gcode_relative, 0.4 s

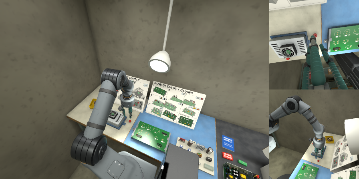R 273 -434 103, 1 0 -100, -82 -58 -1, 44. Base. Camera -26 92 886, 32 -69 -65, -91 -42 0

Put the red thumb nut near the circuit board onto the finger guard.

G91 G1 X-9.6 Y-3.9 Z-51.7 A-0.1 B-0.1 C17.6 S44.3
